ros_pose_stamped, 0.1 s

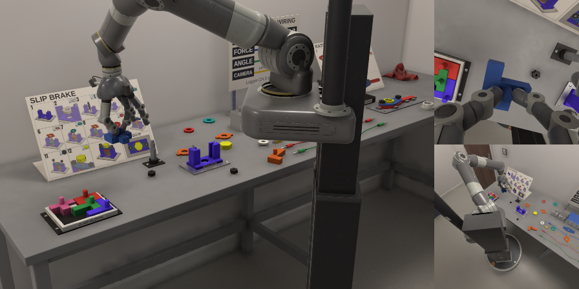R 585 -114 1005, -2 -4 -100, -47 -88 4, 10, tips 0 -17 176, 30 95 176, 0 16 178, -30 95 176. Base. Camera 34 1389 1582, 14 -92 -38, -99 -15 -1
pose: {position: {x: 0.5847, y: -0.1137, z: 1.0055}, orientation: {x: 0.970, y: -0.243, z: -0.004, w: 0.022}}
gripper: {position: 0.0102}
thumb: {thumb_x: 0.0000, thumb_y: -0.0171, thumb_z: 0.1757}
index: {index_x: 0.0303, index_y: 0.0954, index_z: 0.1763}
middle: {middle_x: 0.0000, middle_y: 0.0164, middle_z: 0.1777}
ring: {ring_x: -0.0303, ring_y: 0.0949, ring_z: 0.1762}
base: {forward: 0.0000, left: 0.0000, turn_left: 0.000}

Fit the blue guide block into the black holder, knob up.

pose: {position: {x: 0.5973, y: -0.0600, z: 0.9947}, orientation: {x: 0.968, y: -0.252, z: -0.004, w: 0.020}}
gripper: {position: 0.0000}
thumb: {thumb_x: 0.0000, thumb_y: -0.0114, thumb_z: 0.1738}
index: {index_x: 0.0303, index_y: 0.0953, index_z: 0.1764}
middle: {middle_x: 0.0000, middle_y: 0.0075, middle_z: 0.1743}
ring: {ring_x: -0.0303, ring_y: 0.0948, ring_z: 0.1763}
